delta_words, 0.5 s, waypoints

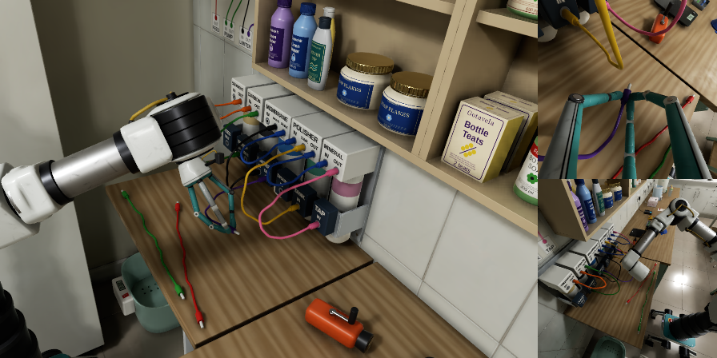R -53 703 841, 54 76 -36, -66 11 -75, 8, tips 0 -16 198, 8 5 198, 1 6 194. Base. Camera 780, 4 54 84, 100 -8 0

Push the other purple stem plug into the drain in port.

R right 18 up 15 away 31 ccw 25 tipright 1 open 12t500524491i474484486m515484491 B500500500
